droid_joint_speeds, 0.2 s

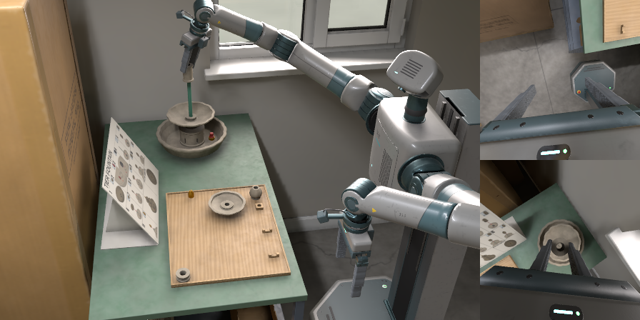R joints 110 51 -81 59 -107 104 44, 717 -596 374, 26 -22 -94, -65 -76 0, 40. L joints 0 116 11 139 115 -77 49, 346 391 234, 0 0 -100, 0 -100 0, 128. Torso joints 644. Base. Camera 757 1366 1321, -10 -81 -58, -99 12 0

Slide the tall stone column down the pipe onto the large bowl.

[0.00, 0.03, 0.00, -0.08, -0.02, -0.03, -0.11, 0.76, 0.00, 0.00, 0.00, 0.00, 0.00, 0.00, 0.00, 0.00, 0.000, 0.000, 0.000, 0.00]
